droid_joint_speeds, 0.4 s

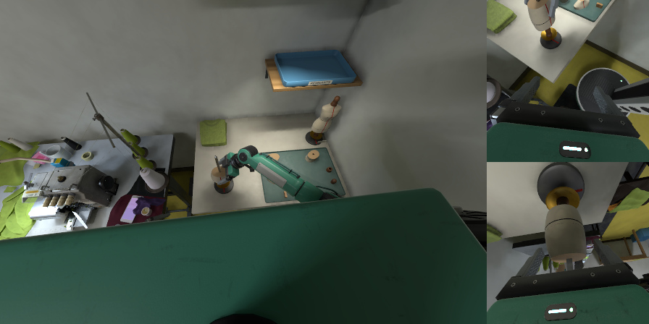R joints 20 13 -48 84 56 -60 -54, 499 57 159, 2 68 -73, -100 2 -1, 102. L joints -49 21 11 127 61 -56 101, 248 254 206, 39 -54 -74, -89 -42 -16, 110. Torso joints 900. Base. Camera 118 -23 915, 49 -5 -87, -12 -99 -1

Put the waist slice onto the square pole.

[-0.04, 0.18, 0.06, 0.16, 0.11, -0.06, -0.03, 0.08, 0.00, 0.00, 0.00, 0.00, 0.00, 0.00, 0.00, 0.00, 0.000, 0.000, 0.000, 0.000]
